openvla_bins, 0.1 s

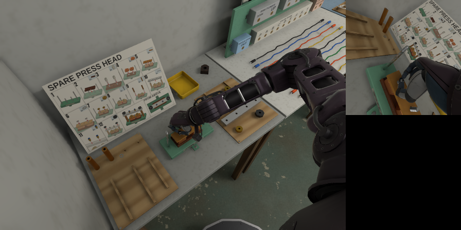R 25 65 785, 5 58 82, -90 -32 28, 5, tips 15 25 91, 15 48 92, 5 38 55, -8 34 49, -18 35 44. Base. Camera 741, -6 -58 -81

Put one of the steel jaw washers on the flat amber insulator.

128 129 130 128 128 128 0 128 128 128 128 128 128 128 128 128 128 128 128 128 128 128 128 128 128
